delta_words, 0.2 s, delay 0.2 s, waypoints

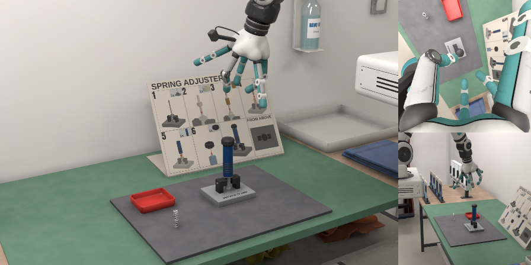R 88 332 1315, -29 94 17, 67 7 74, 51, tips 0 -34 147, 113 -37 129, 20 27 146, -20 27 146, -113 -36 129. Camera 1417, -1 33 94, 100 2 0

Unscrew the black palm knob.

R down 40 open 1t500499500i500501500m500500501r500500500l500500500
